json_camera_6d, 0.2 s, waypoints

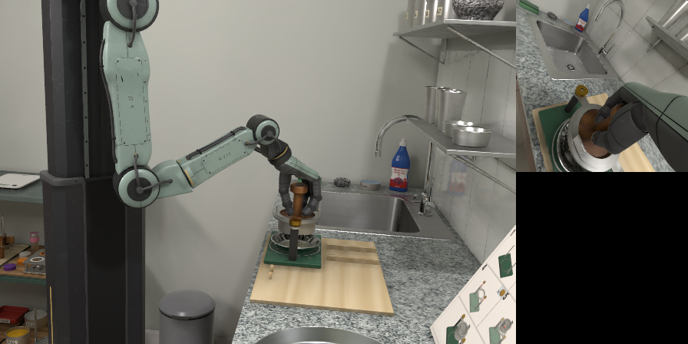R 107 101 1507, -2 97 23, 88 -9 46, 16, tips 19 36 148, 28 71 150, 4 72 150, -16 67 146. Base. Camera 1466, 5 -97 -22
{"arm": {"position": [0.107, 0.101, 1.507], "rotation": [-0.466, -0.209, 0.860, 0.885, -0.092, 0.457], "gripper": 0.016, "thumb": [0.019, 0.036, 0.148], "index": [0.028, 0.071, 0.150], "middle": [0.004, 0.072, 0.150], "ring": [-0.016, 0.067, 0.146]}, "base": [0.000, 0.000, 0.000]}

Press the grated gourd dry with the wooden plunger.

{"arm": {"position": [0.105, 0.123, 1.511], "rotation": [-0.466, -0.205, 0.861, 0.884, -0.070, 0.462], "gripper": 0.001, "thumb": [0.021, 0.053, 0.144], "index": [0.027, 0.062, 0.147], "middle": [0.006, 0.067, 0.148], "ring": [-0.016, 0.067, 0.146]}, "base": [0.000, 0.000, 0.000]}
